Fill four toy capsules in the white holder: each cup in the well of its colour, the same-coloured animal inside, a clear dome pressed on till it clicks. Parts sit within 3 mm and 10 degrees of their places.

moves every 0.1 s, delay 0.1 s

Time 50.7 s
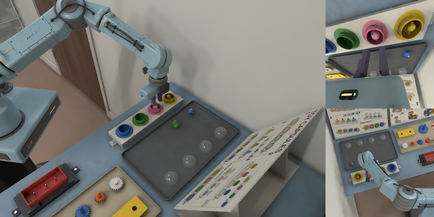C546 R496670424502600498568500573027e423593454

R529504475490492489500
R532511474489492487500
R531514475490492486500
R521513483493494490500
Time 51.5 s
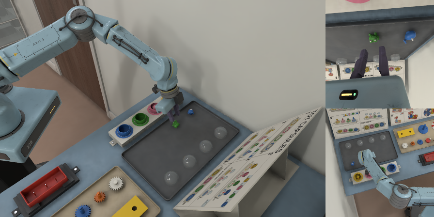C546 R513676411527595482556500583029e428603452

hold
hold
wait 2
R498508500500501500500
R497515499
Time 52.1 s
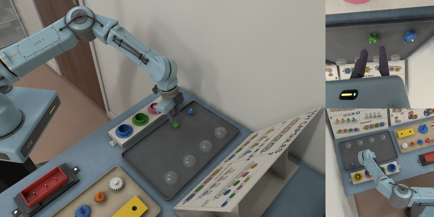C546 R512677411527595482557500582029e428604453

R497515499
R498508498
R499504499
R500502500
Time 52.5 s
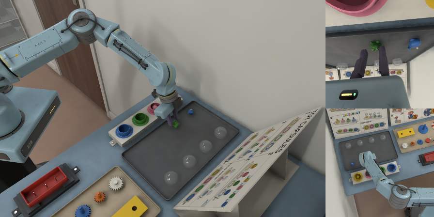C546 R511682410527595482557500582029e429605453

hold
R500500500500500500486
hold
hold
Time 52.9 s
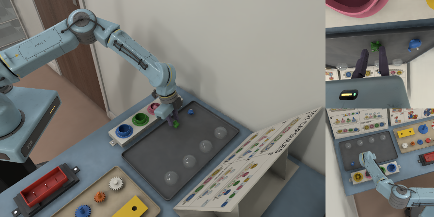C546 R511682410527595482557500582018e429606453

hold
R500500500500500500495
hold
hold
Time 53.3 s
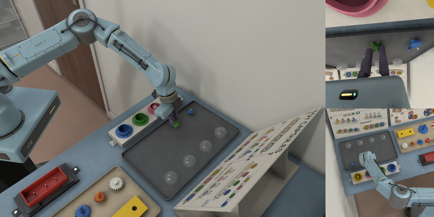C546 R511682410527595482557500582017e429606453

hold
R493489500501501502500
R484479500503502504500e492482502
R469476500506505507500e488473502
R456481500508507511500e486468500
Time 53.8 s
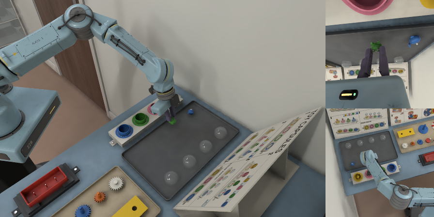C546 R504675410521597485560500580017e426598453

R449483500510507513500e485465497
R448485500511507513500e486467495
R459490499509506510500
R471495500506504507500
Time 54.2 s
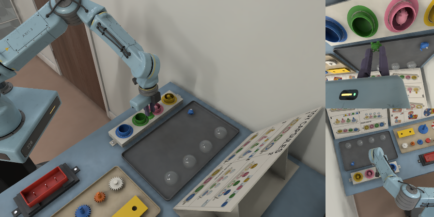C546 R484669410504600498568499573017e420585452

R485499500503502504500
R495501500
hold
hold
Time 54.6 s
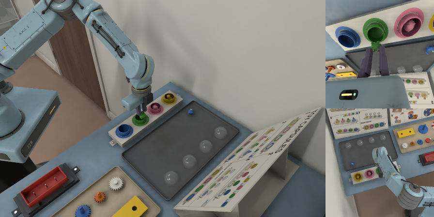C546 R480669410500600500569500572017e419583451

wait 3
R495504504
R492509508
R493513507
R497515503
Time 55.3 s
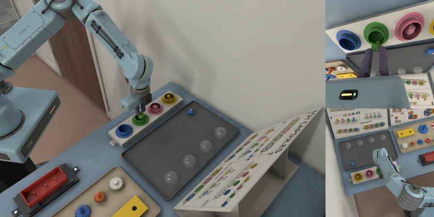C546 R478671412500600500569500572017e418584453

R499514501
R499511500
R500507500
R500504500
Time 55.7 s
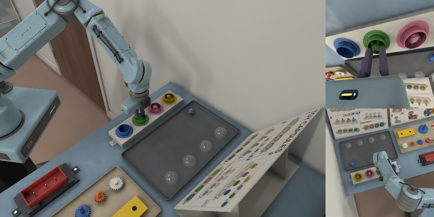C546 R478677412500600500569500572017e419587454

R500502500
R500501500500500500510
R500500500500500500507
hold
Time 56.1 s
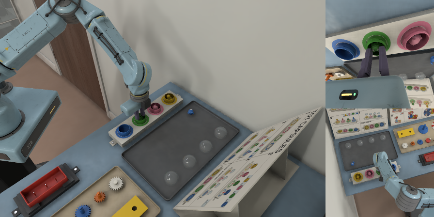C546 R478678412500600500569500572022e419587454

hold
R500500500500500500504
R501499500
R501496501
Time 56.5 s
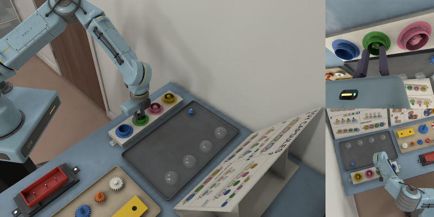C546 R478678412500600500569500572028e419587454

R501491501
R501487500
R503486497e499496498
R505488495
